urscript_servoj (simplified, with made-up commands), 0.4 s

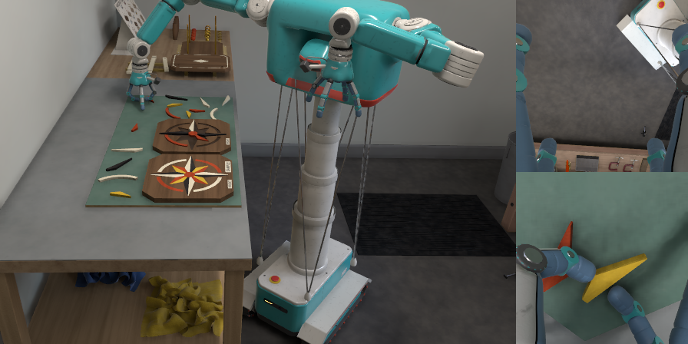R joints 31 99 -81 82 114 -42 23, 250 -687 12, -1 -1 -100, 74 -67 0, 19, tips 0 -16 111, 96 0 109, 0 16 111, -96 0 108. L joints 79 58 -54 113 -81 103 -18, 404 207 293, 0 0 -100, 0 -100 0, 126, tips 0 73 123, 73 0 123, 0 -73 123, -73 0 123. Torso joints 540. Base. Camera 1548 732 793, -73 -47 -50, -57 82 5
right: servoj([0.5333, 1.7278, -1.4217, 1.4303, 1.9886, -0.7367, 0.4010])
right: rq_move(217)
right: set_thumb([0.000, -0.016, 0.111])
right: set_index([0.096, 0.000, 0.109])
right: set_middle([0.000, 0.016, 0.111])
right: set_ring([-0.096, 0.000, 0.108])
left: servoj([1.3790, 1.0123, -0.9475, 1.9685, -1.4153, 1.7980, -0.3086])
left: rq_move(0)
left: set_thumb([0.000, 0.073, 0.123])
left: set_index([0.073, 0.000, 0.123])
left: set_middle([0.000, -0.073, 0.123])
left: set_ring([-0.073, 0.000, 0.123])
set_torso([0.540])
set_base([0.000, 0.000, 0.0000])

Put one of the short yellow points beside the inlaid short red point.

right: servoj([0.5327, 1.7282, -1.4220, 1.4324, 1.9871, -0.7348, 0.4033])
right: rq_move(238)
right: set_thumb([0.000, -0.011, 0.111])
right: set_middle([0.000, 0.010, 0.111])
